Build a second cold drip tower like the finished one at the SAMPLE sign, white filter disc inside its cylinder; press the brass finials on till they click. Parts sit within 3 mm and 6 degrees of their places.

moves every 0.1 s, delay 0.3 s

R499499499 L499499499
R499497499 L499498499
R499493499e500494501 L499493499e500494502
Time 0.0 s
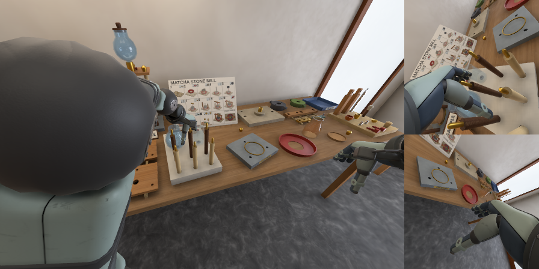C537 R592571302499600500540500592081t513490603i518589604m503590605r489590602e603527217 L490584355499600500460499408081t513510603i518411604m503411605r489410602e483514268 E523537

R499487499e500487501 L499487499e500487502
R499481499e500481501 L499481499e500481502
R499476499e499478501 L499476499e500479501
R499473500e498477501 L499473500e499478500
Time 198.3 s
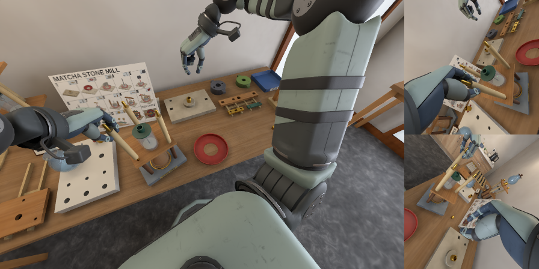C558 R495569356499600500403499474010t513523605i513555605m505536562r492534555e544514307 L446573292501600503496503400011t513464604i518439607m504443607r492466555e404520210 E468557

L500500498501500501500
L500501497502500502500
L500502497502500502500
L500502497502501501500
L500503497502501501500
L500504497502500501500
L501506498
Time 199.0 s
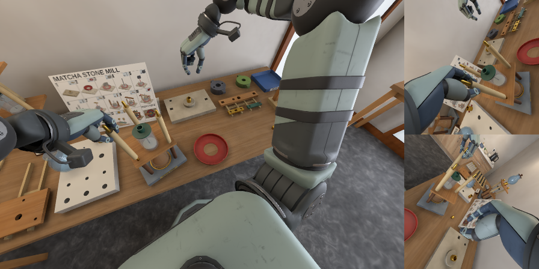C558 R495569356499600500403499474010t513523605i513555605m505536562r492534555e544514307 L446574292498600506496505400011t513464604i518439607m504443607r492466555e404520209 E468557

L501506499
L500506499
L500505499
hold
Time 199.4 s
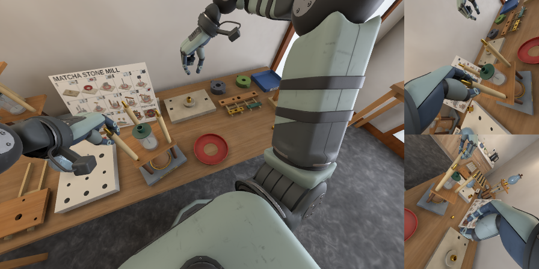C558 R495569356499600500403499474010t513523605i513555605m505536562r492534555e545514307 L446575291497600508495508400011t513464604i518439607m504443607r492466555e404520209 E468557

hold
hold
L501503499e497504504
L501507499
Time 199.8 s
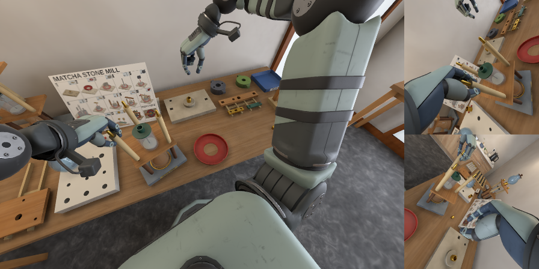C558 R495569356499600500403499474010t513523605i513555605m505536562r492534555e544514307 L446578291497600508495508400011t513464604i518439607m504443607r492466555e403520210 E468557

L500508499
L500506499
hold
hold
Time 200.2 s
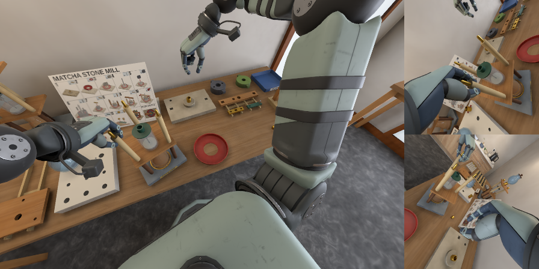C558 R495568356499600500403499474010t513523605i513555605m505536562r492534555e545514307 L446580291497600508495508400011t513464604i518439607m504443607r492466555e402521211 E468557

hold
L500501499
hold
hold
Lt499500499i500504499m499502499
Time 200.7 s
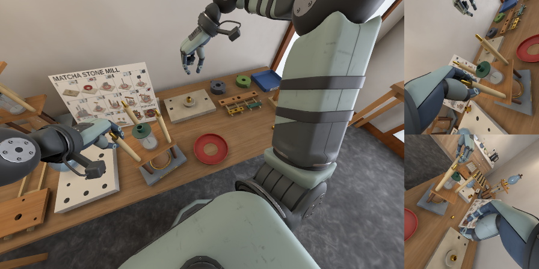C558 R495568356499600500403499474010t513523605i513555605m505536562r492534555e544514307 L446580291497600508495508400011t513464604i518439607m504443607r492466555e402522211 E468557

Lt499500500i500501500m500501500
L500500499t501500500i500499500m500499500
Lt501499500
Lt501500500i500499500m500498500
L501498498t500501500i500499500m500498500
L501492498t500503500i499497500m500496500
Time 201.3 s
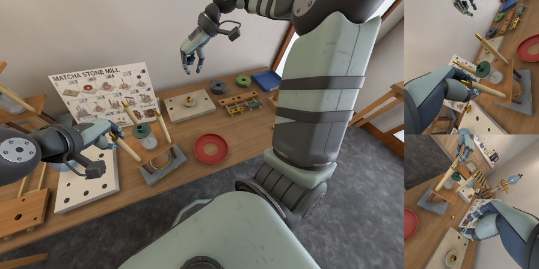C558 R495569356499600500403499474010t513523605i513555605m505536562r492534555e545514307 L446580291497600508495508400013t513466604i518438607m504443607r492466555e402522211 E468557

L500485499t500509500i500495499m500495499
L500477499t499515500i501494499m501493499
L501473498t499517500i502494499m501492499
L500472498t500514500
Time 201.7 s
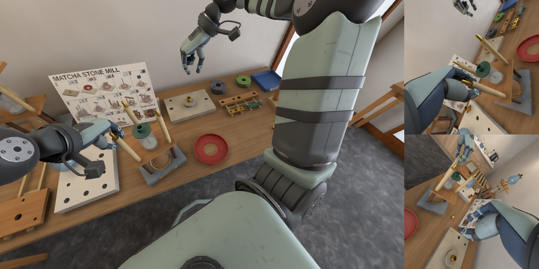C558 R495568356499600500403499474010t513523605i513555605m505536562r492534555e545514307 L446578291497600508495507400017t513467604i518436607m504439607r492466555e403521210 E468557

L497473498500499500500t500508500i501500499m501498499
L488479496500498500500i501502500m501501500
L478487494499497500500i500503500m501502500
L465498491499497499500i500503500m500502500
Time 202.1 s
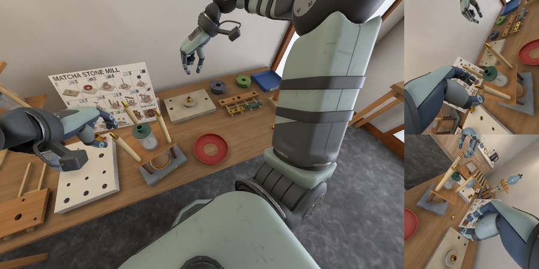C558 R495568356499600500403499474010t513523605i513555605m505536562r492534555e545514307 L445567291497600508495508400042t513484604i519429606m505431606r492466555e406518207 E468557

L457508488499496499500i500503500m500502500
L453516487500496500500e478526484
L453521487500496500500
L454525488499496500500
